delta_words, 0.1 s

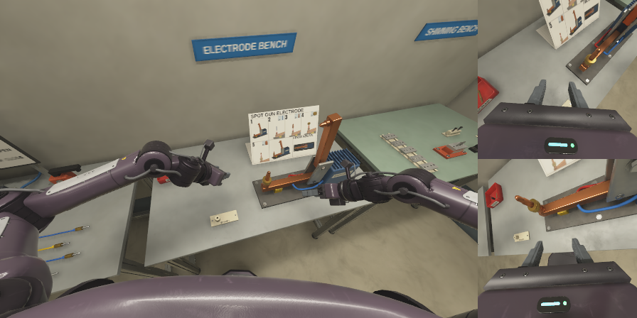R 282 562 292, -46 82 34, 89 42 19, 58. L -67 502 356, 37 76 53, 82 0 -57, 45. Base. Head 2 50. Camera 769, 0 77 64, 100 0 0

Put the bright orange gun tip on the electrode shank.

R right 0 L left 24 up 5 near 4 ccw 2 B500500500
